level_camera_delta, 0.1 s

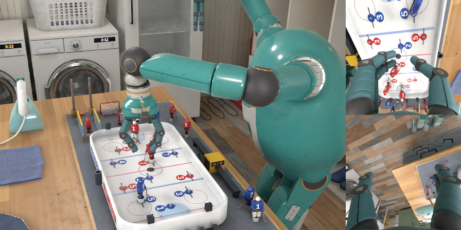R 102 405 1718, -1 100 0, 2 0 -100, 126, tips 0 -75 146, 12 74 147, -12 74 147. L -72 566 999, 5 100 -1, -98 5 -18, 30, tips 0 24 146, 12 -23 147, -12 -23 147. Base. Camera 718, 0 43 90, 100 -1 0

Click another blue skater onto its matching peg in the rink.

R500500500 L501500561500479501501t500500500i500500500m500499500
